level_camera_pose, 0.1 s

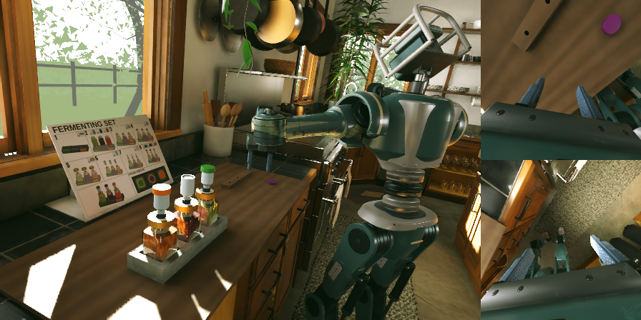R 626 222 1417, 0 100 0, 90 0 43, 110. L 110 349 1114, 1 100 2, 100 -1 8, 62. Base. Camera 476, 3 28 96, 99 -11 0
R656556604500600500590500543110 L527587529501600502600499508062 B500500500

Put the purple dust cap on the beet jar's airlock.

L528588529502600502600497510062
